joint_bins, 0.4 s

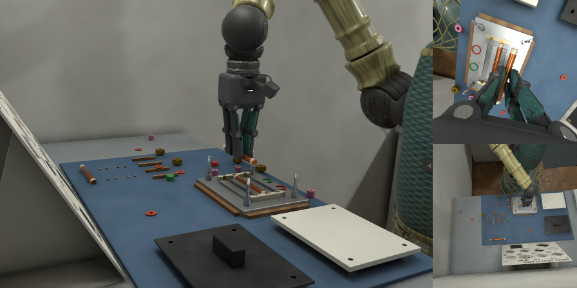R joints 156 22 23 116 -36 -55 -45, 631 -173 113, 0 -1 -100, 99 -13 0, 11. Torso joints 422. Base. Camera 1186 525 342, -56 -79 -24, -82 57 3

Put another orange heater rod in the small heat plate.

129 128 128 129 128 128 129 15 128 128 128 128
